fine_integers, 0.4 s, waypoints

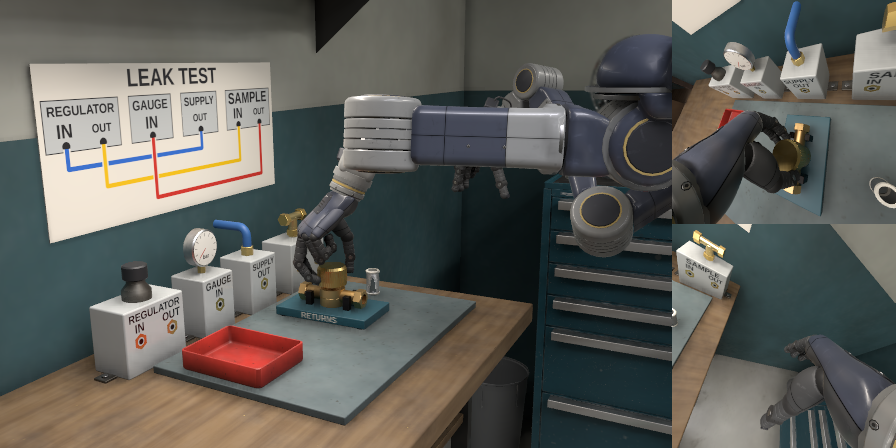R 549 -86 185, 0 0 -100, 100 0 0, 96, tips 15 -12 123, 21 106 124, 4 106 125, -13 107 122, -28 104 102. L 566 290 90, -9 -19 -98, -45 -87 21, 44, tips 14 -15 124, 24 -75 125, 6 -74 125, -10 -42 56, -22 -41 51. Base. Camera -306 997 427, 75 -62 -22, -64 -77 -2
54907,-8611,18518,22208,22214,-59,9600,1494,-1202,12307,2111,10564,12424,395,10632,12533,-1255,10667,12163,-2815,10435,10223,56599,28969,9003,28511,-6981,-648,4443,1428,-1478,12449,2414,-7456,12522,582,-7386,12526,-991,-4190,5615,-2189,-4142,5090,0,0,0

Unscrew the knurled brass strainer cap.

54836,-8625,18486,22211,22215,-36,9600,1492,-1200,12307,2112,10562,12425,393,10631,12533,-1256,10666,12164,-2816,10434,10224,56423,28779,9007,28854,5344,530,3067,1802,-3678,12048,2242,-6277,12286,596,-6281,12228,-1002,-4209,5602,-2126,-4145,5157,-2,-18,-4
